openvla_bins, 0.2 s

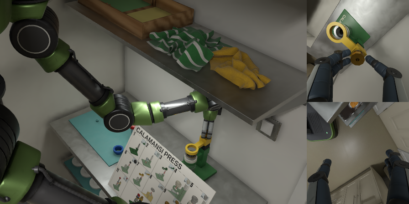R 205 556 901, -4 80 59, 100 -1 8, 126, tips 0 -75 146, 12 74 147, -12 74 147. L 221 124 1312, -4 81 59, 21 -57 79, 34, tips 0 27 145, 12 -25 146, -12 -24 146. Base. Camera 1088, 4 -80 -59

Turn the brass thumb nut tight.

128 128 128 128 128 128 255 128 128 128 128 128 128 128 128 128 128 128 128 131 67 82 73 128 128 128 128 127 128 128 127 128 128 128 128
